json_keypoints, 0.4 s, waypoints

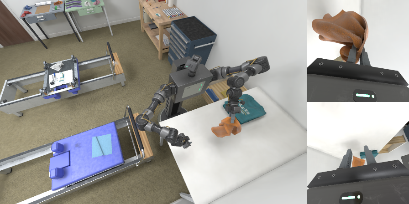R 513 -235 996, -1 66 -75, -100 -5 -4, 37. L 540 59 1199, 67 -24 -70, 66 -24 71, 12. Base. Camera 705 -607 2081, -51 18 -84, 36 93 -2
{"right": {"points": [514.1, -314.2, 1086.3, 541.3, -233.6, 997.1, 484.7, -236.6, 995.1]}, "left": {"points": [460.1, 87.7, 1283.9, 550.8, 55.3, 1210.7, 529.7, 62.9, 1188.0]}, "base": [0.0, 0.0, 0.000]}

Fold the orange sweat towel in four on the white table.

{"right": {"points": [512.6, -309.4, 1077.7, 538.8, -222.4, 994.8, 485.2, -224.3, 993.2]}, "left": {"points": [468.0, 102.1, 1286.3, 547.2, 50.3, 1211.3, 531.2, 60.7, 1192.1]}}
